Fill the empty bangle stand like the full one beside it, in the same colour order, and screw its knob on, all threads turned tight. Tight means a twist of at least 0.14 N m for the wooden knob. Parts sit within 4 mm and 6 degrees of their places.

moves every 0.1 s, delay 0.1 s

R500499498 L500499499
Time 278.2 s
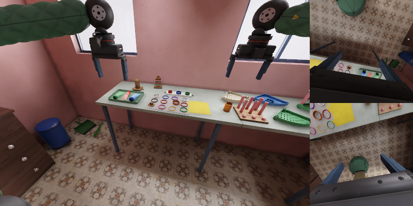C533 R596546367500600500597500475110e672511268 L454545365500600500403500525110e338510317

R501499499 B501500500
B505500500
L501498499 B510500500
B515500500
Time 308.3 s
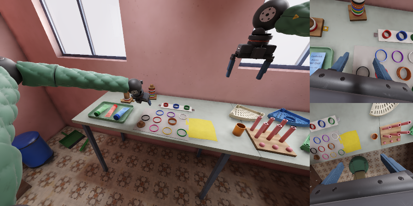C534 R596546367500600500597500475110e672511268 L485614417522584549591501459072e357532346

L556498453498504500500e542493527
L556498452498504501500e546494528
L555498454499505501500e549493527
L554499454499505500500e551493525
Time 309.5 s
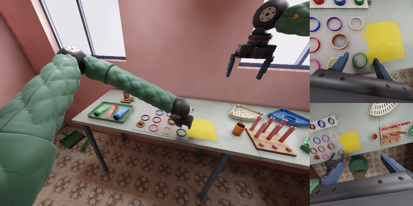C534 R596546367500600500597500475110e671511268 L541622370526587542584501446072e410528371

hold
hold
hold
hold
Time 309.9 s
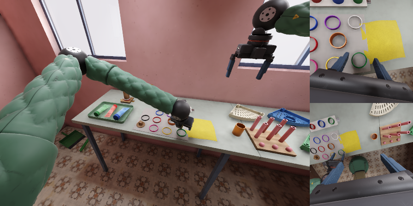C534 R596546367500600500597500475110e671511268 L541623369527587542584500446072e412529371

L498499500
L497499501
hold
hold
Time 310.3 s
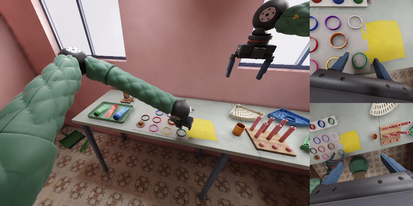C534 R596546367500600500597500475110e671511268 L541623370527587542584500446072e411529371

hold
L500510499
L500521498
L499526498
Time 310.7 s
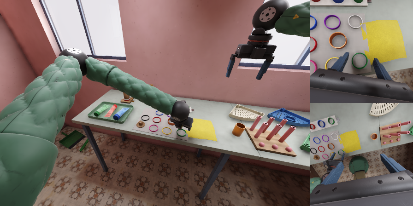C533 R596546367500600500597500475110e671511268 L541625370527586542584500446072e411530372

L498522499
L498514499
L499506499
hold
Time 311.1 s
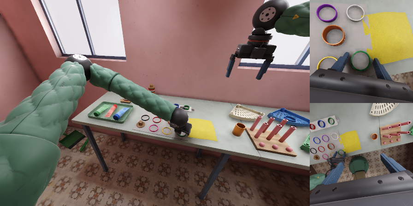C534 R596546367500600500597500475110e671511267 L541634369527587542584500446072e413536373

L499499499
L499499499500500500484
hold
hold
hold
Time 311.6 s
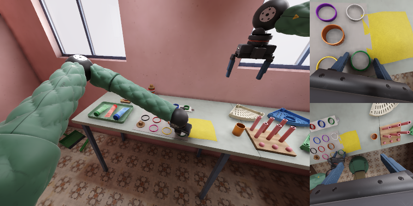C534 R596546367500600500597500475110e671511268 L541634369527587542584500446067e413537373

hold
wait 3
L499482500
L498464501
L492448506500499500500
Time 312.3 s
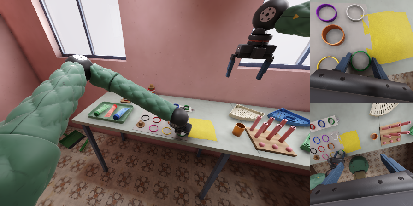C534 R596546367500600500597500475110e671511267 L541632369527587542584500446060e413535373

L484443512e476467486
L473447523499498500500
L462458534499497500500
L453472543500496500500
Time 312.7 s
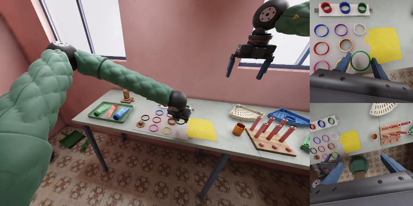C533 R596546367500600500597500475110e671511268 L535611375526587542585500447060e402522367

L449484547500496500500e451503481
L446493549500496500500e454508481
L446497549500496500500e458511482
L445498550501496500500e463515483
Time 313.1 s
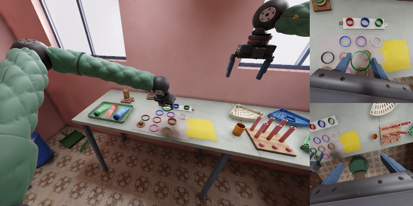C534 R596546367500600500597500475110e672511268 L516603394524587543587500451060e381521358

L446499549501496500500e468513484
L445500550501496500500e472513485
L446498549500495500500e476512487
L446498550500495500500e479511488
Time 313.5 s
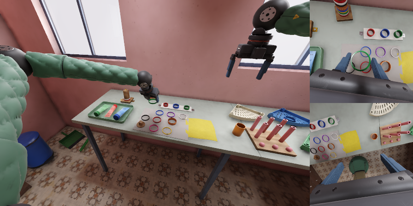C534 R596546367500600500597500475110e672511268 L494603415522587545590500456060e365526350

L446499549501496500500e485511491
L446499549501496500500
L446498550500496500500
L447498549500496500500e496509499
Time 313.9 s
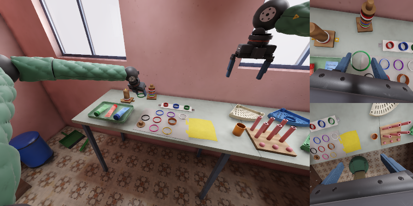C534 R596546367500600500597500475110e672511267 L472603436519587546592500462060e355530344

L448498548501496501500e499506501
L448498548501495501500e501508503
L452497544501496500500e505509507
L460498536501497500500e507507508
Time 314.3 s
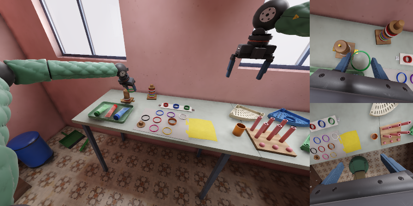C534 R596546367500600500597500475110e672511267 L450603456516587547595500467060e352533341

L471497527501497500500
L486497512
L496497503
L501498499
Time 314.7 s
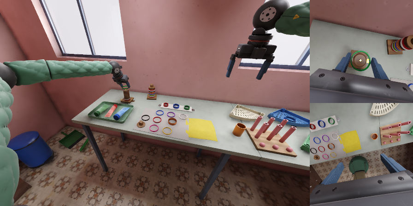C534 R596546367500600500597500475110e672511267 L437603468515587548596499471060e352535342

hold
L501501499
L502513498
L502527498
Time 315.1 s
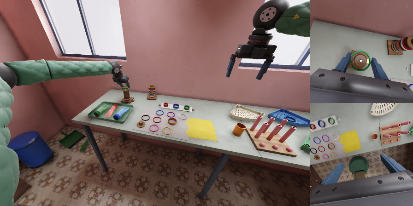C534 R596546367500600500597500475110e672511267 L437603469515587548596500471060e352535342

L502537498e510512511
L501539499
L501537498
L500532498
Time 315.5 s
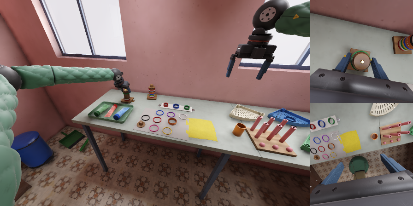C534 R596546367500600500597500475110e672511267 L438617468515587548596500471060e353539344

L500520498
L501507498500500501513
hold
hold
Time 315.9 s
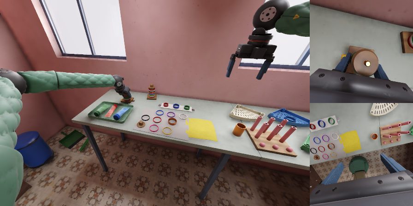C534 R596546367500600500597500475110e672511267 L438627468514587548596500471060e354543345

hold
hold
L500498499
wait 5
L501497498
L502497498
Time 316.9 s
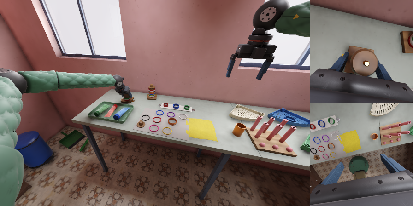C534 R596546367500600500597500475110e672511267 L438627468514587548596500471073e354543345

hold
hold
hold
L498485491e500495499
L497472482e493490492
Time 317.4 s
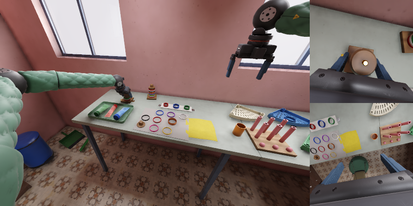C534 R596546367500600500597500475110e672511267 L438627468514587548596500471073e354543345

L503463471500501499500e488488487
L514465462500502499500
L529475455500503500500
L541488451500503501500
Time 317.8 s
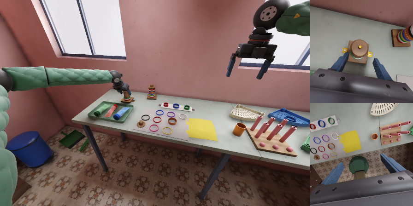C534 R596546367500600500597500475110e672511267 L439615458515586548595500470073e348538338

L548498449499503500500e508495507
L548500451499503500500e510494509
L549500450500504500500e514495512
L549499449500504500500e516496514
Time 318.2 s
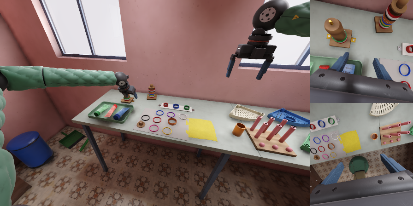C534 R596546367500600500597500475110e672511268 L457613438517587547594500466073e348536338

L550499448500504500500e518496516
L550499449499504500500e523494519
L550501448499504500500e526495521
L550499449500503500500e530493523
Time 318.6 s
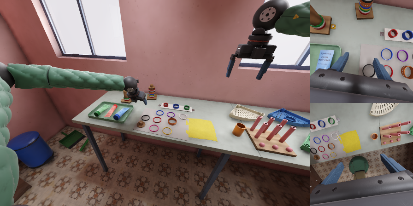C533 R596546367500600500597500475110e672511268 L477613417519587546592500461073e353534343

L549500450500503500500e532493524
L548500451500504500500e537493525
L547501451499504500500e538494525
L546502451500504500500e542497526
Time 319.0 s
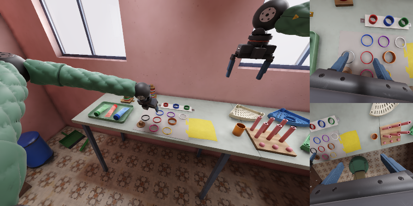C534 R596546367500600500597500475110e672511268 L497613397521587545590500457073e365530351

L543508454500503500500e544501526
L539513459500503499500e544504524
L528518471e535509519
L516519482e524513514
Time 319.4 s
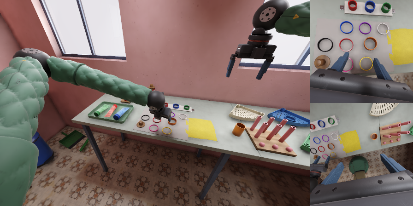C533 R596546367500600500597500475110e672511268 L514617378524587544588500452073e382529361

L506514490499501500500e513511508
Le505505503
L499499499
hold
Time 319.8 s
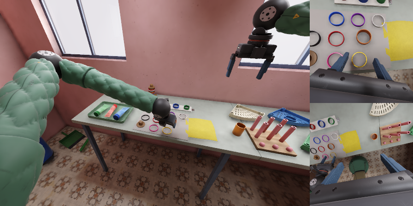C534 R596546367500600500597500475110e671511267 L519622373524587543587500451073e388531364

hold
hold
L498499500
L498500500
hold
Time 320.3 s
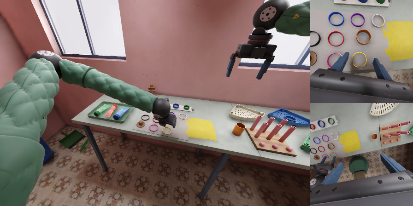C534 R596546367500600500597500475110e671511268 L519622373524587543587500451073e388531364

hold
hold
L499509500
L500520501
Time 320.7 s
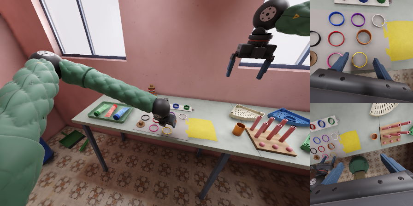C534 R596546367500600500597500475110e672511268 L519623374524587543587500451073e388531364

L500525501
L499522500501500500500
L499514499
L499506498
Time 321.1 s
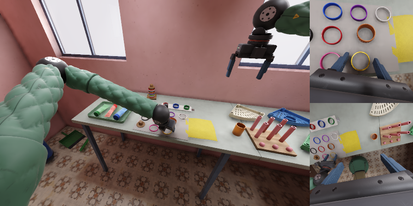C534 R596546367500600500597500475110e671511267 L519633374524587544587500451073e389537366

hold
hold
L499499500500500500484
hold
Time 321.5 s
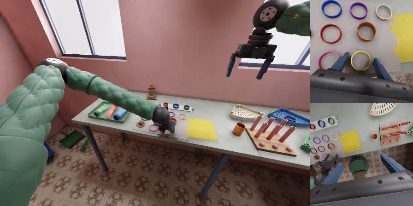C533 R596546367500600500597500475110e672511268 L519633374524587544587500451073e389539366

hold
hold
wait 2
L500482499500500500497
L499465500
